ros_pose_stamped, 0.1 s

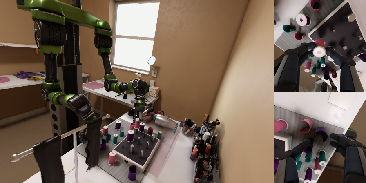R 407 -269 86, 0 0 -100, -95 -30 0, 52, tips 0 -35 145, 12 34 147, -12 34 147. L 579 -28 150, -2 1 -100, 64 -76 -3, 23, tips 0 20 145, 12 -20 146, -12 -20 146. Base. Camera 811 -703 593, -34 88 -32, 91 40 12
right_pose: {position: {x: 0.4066, y: -0.2689, z: 0.0857}, orientation: {x: -0.807, y: 0.590, z: -0.001, w: 0.000}}
right_gripper: {position: 0.0518}
right_thumb: {thumb_x: 0.0000, thumb_y: -0.0352, thumb_z: 0.1451}
right_index: {index_x: 0.0115, index_y: 0.0338, index_z: 0.1466}
right_middle: {middle_x: -0.0115, middle_y: 0.0336, middle_z: 0.1467}
left_pose: {position: {x: 0.5786, y: -0.0279, z: 0.1501}, orientation: {x: -0.939, y: -0.343, z: 0.009, w: 0.011}}
left_gripper: {position: 0.0228}
left_thumb: {thumb_x: 0.0000, thumb_y: 0.0198, thumb_z: 0.1448}
left_index: {index_x: 0.0115, index_y: -0.0202, index_z: 0.1463}
left_middle: {middle_x: -0.0115, middle_y: -0.0201, middle_z: 0.1463}
base: {forward: 0.0000, left: 0.0000, turn_left: 0.000}

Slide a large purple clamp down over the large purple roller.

right_pose: {position: {x: 0.4051, y: -0.2699, z: 0.0609}, orientation: {x: -0.805, y: 0.594, z: -0.001, w: 0.000}}
right_gripper: {position: 0.0511}
right_thumb: {thumb_x: 0.0000, thumb_y: -0.0333, thumb_z: 0.1451}
right_index: {index_x: 0.0115, index_y: 0.0320, index_z: 0.1466}
right_middle: {middle_x: -0.0115, middle_y: 0.0318, middle_z: 0.1468}
left_pose: {position: {x: 0.5788, y: -0.0275, z: 0.1333}, orientation: {x: -0.939, y: -0.343, z: 0.009, w: 0.009}}
left_gripper: {position: 0.0083}
left_thumb: {thumb_x: 0.0000, thumb_y: 0.0099, thumb_z: 0.1412}
left_index: {index_x: 0.0115, index_y: -0.0120, index_z: 0.1438}
left_middle: {middle_x: -0.0115, middle_y: -0.0120, middle_z: 0.1438}
base: {forward: -0.0001, left: 0.0001, turn_left: 0.000}
